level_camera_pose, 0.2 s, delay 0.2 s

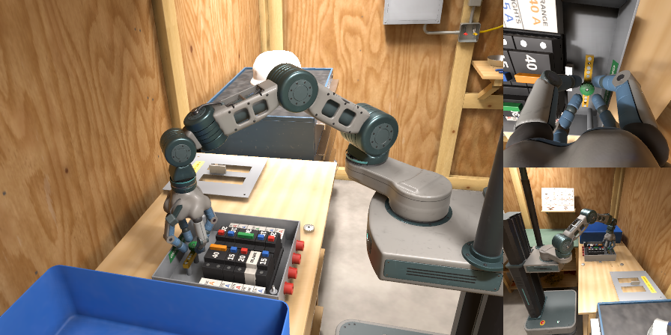R -183 635 815, 0 100 1, -57 0 82, 33, tips 0 -26 158, 26 0 158, 0 26 157, -26 0 157. Base. Camera 704, -3 47 88, 100 6 0
R454659454500600501443500582033t500500500i500500500m500500500r500500500 B500500500

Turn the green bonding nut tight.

R454659454500600500400500500033t500500499
